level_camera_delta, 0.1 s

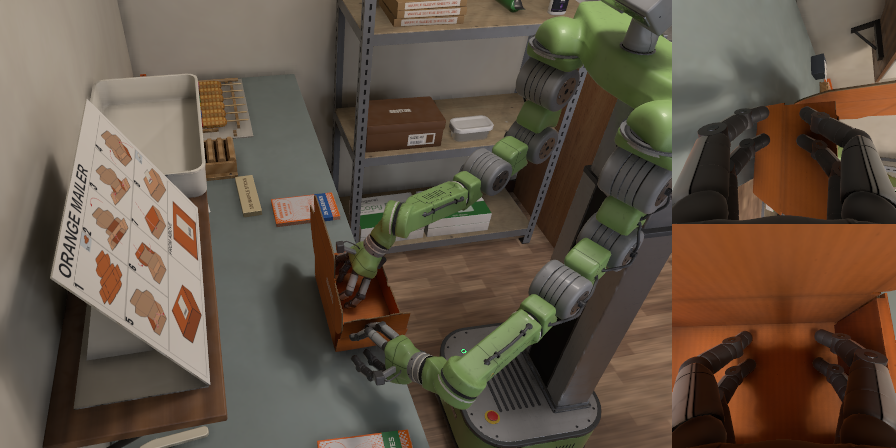R 39 1081 995, -52 85 -10, -21 -1 98, 69, tips 19 -43 147, 18 42 147, -18 43 146, -18 -43 147. L 86 1014 771, -67 41 62, -11 -88 46, 33, tips 19 25 147, 18 -25 147, -18 -24 146, -18 24 146. Base. Camera 1889, 2 66 75, 100 -3 0

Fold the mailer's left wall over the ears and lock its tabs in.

R501511501503500500501t500500500i500500500m500500500r500489501 L492496532497501499503t500502500i500498500m500497500r500505500
